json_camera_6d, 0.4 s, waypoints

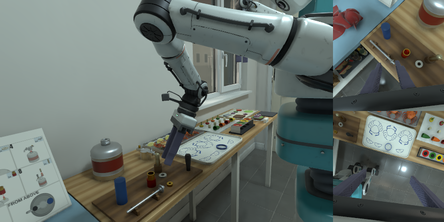R 378 -255 956, 5 98 20, 55 -19 81, 128. L 2 163 661, -37 92 10, -18 -18 97, 40. Base. Camera 441, -6 -98 -20
{"right": {"position": [0.378, -0.255, 0.956], "rotation": [-0.831, -0.064, 0.552, 0.553, -0.193, 0.810], "gripper": 0.128}, "left": {"position": [0.002, 0.163, 0.661], "rotation": [-0.910, -0.342, -0.234, -0.181, -0.181, 0.967], "gripper": 0.040}, "base": [0.000, 0.000, 0.000]}

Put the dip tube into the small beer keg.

{"right": {"position": [0.377, -0.255, 0.956], "rotation": [-0.831, -0.064, 0.552, 0.553, -0.192, 0.811], "gripper": 0.128}, "left": {"position": [-0.005, 0.196, 0.677], "rotation": [-0.729, -0.328, -0.601, -0.599, -0.120, 0.792], "gripper": 0.040}, "base": [0.000, 0.000, 0.000]}
